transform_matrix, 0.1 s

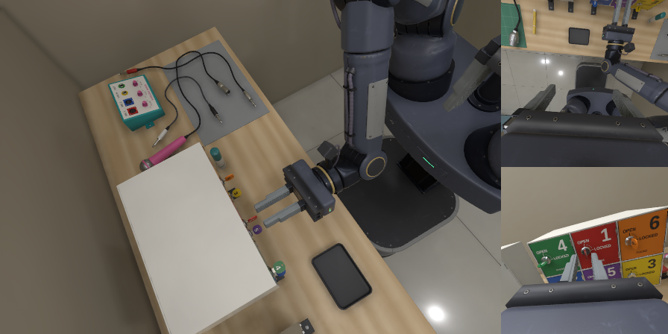R 601 9 1019, 100 0 0, 0 -99 -16, 26. L 366 128 1269, 0 0 -100, 0 -100 0, 110. Camera 637 148 1563, -10 -40 -91, -87 47 -11
right matrix: -0.001 0.002 1.000 0.601 -0.161 -0.987 0.002 0.009 0.987 -0.161 0.001 1.019; gripper: 0.026
left matrix: 1.000 0.001 -0.002 0.366 0.001 -1.000 0.000 0.128 -0.002 0.000 -1.000 1.269; gripper: 0.110

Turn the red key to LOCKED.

right matrix: -0.001 0.002 1.000 0.618 -0.018 -1.000 0.002 0.006 1.000 -0.018 0.001 1.019
left matrix: 1.000 0.001 -0.001 0.366 0.001 -1.000 0.000 0.128 -0.001 0.000 -1.000 1.269
